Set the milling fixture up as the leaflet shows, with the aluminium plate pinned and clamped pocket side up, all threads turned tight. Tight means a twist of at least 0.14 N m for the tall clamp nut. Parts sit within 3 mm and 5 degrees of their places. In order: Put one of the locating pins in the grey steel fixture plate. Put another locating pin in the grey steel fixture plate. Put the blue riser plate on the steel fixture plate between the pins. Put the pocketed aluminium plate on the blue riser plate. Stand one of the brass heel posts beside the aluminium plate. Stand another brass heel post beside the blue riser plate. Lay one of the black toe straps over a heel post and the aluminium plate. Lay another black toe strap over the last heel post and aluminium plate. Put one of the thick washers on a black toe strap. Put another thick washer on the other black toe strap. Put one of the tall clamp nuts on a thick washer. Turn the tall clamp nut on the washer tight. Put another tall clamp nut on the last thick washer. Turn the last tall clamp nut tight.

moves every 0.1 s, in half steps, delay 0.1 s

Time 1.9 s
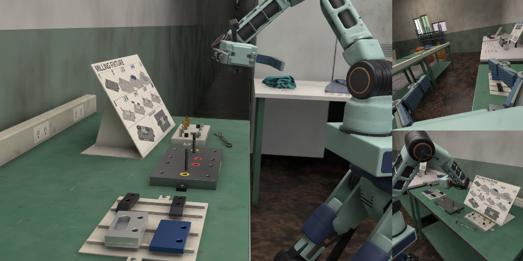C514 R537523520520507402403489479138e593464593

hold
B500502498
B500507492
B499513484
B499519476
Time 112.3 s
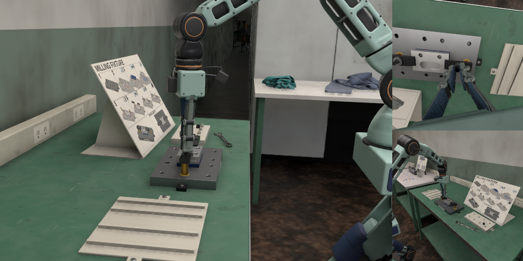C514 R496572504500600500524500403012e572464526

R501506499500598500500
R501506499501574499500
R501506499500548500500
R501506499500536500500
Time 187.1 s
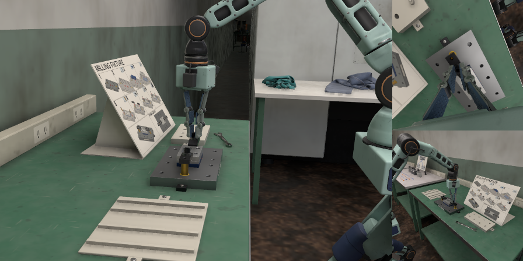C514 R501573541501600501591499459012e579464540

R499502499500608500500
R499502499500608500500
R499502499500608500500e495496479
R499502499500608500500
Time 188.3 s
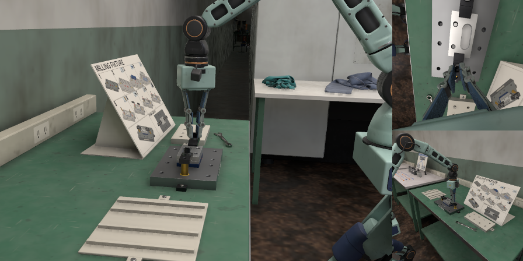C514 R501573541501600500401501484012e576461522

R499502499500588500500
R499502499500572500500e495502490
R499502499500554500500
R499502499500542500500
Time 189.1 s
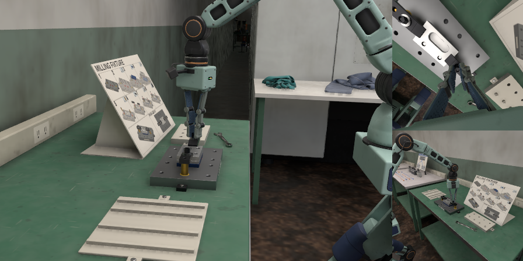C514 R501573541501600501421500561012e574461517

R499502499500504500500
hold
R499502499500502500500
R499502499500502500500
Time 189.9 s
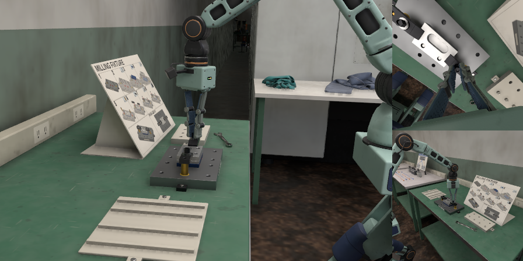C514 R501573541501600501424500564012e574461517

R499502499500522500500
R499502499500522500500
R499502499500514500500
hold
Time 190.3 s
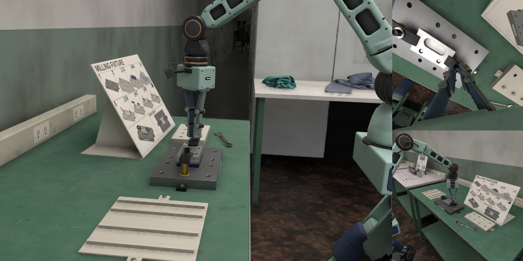C514 R501573541501600501435500576012e574461515

hold
R499502499500500500510
R499502499500500500509
hold
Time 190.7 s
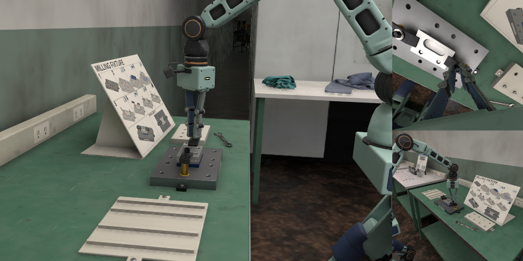C514 R501573541501600501436500577016e574461515

hold
hold
hold
hold
Re495502482
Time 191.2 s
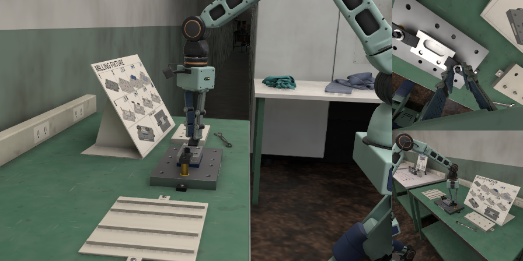C514 R501573541501600501436500577021e574461515

R501502501e491506466
Re489508465
Re489508465
Re488510464
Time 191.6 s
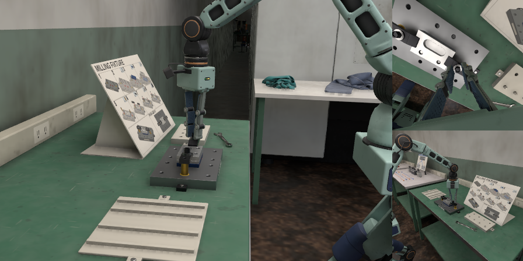C514 R501573541501600500436500576021e572462510

R500494500501500499524e492506471
R500474500e504498484
R503448500501500501500e524482492
R515424495500500506500
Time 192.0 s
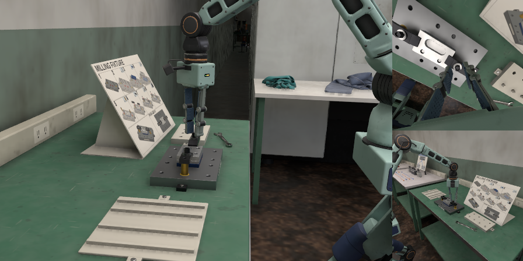C514 R501569541501600501436500576035e571463504

R531412493502500513500
R545424490508500524500
R556442487509500531500
R565456484509500534500
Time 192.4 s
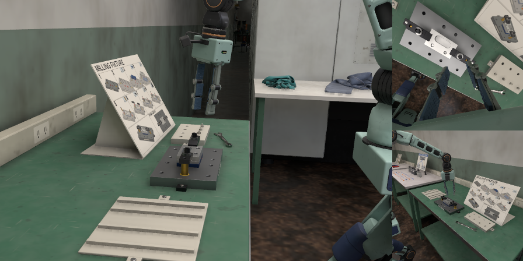C514 R509552539487599505436488576045e589452504

R569462485508500535500
R570464484508500535500
R563466483506500528500
R548474487503500517500
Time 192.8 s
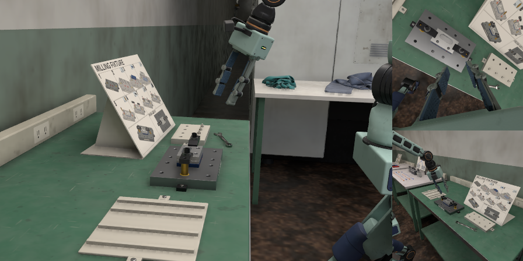C514 R522545536463592510442468575045e626443514

R531482493502500507500
R514492497501500501500
hold
hold
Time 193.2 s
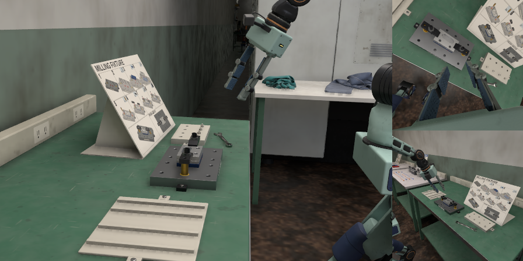C514 R529541534455588512445461574045e642445520

hold
hold
hold
hold
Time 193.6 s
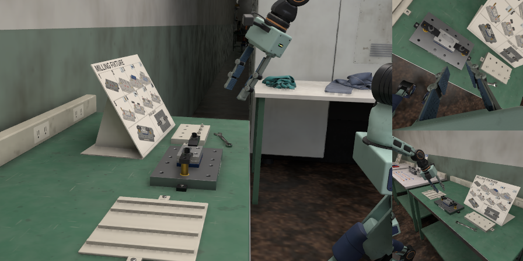C514 R529541534455589512445462574045e642445520

hold
hold
hold
hold
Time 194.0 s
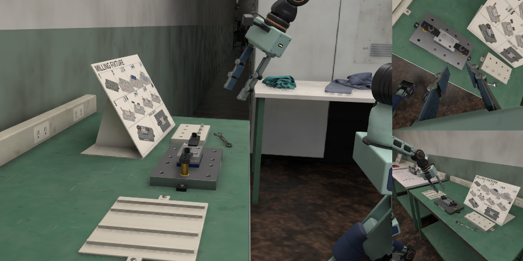C514 R529541534455589512445462574045e642445520

done
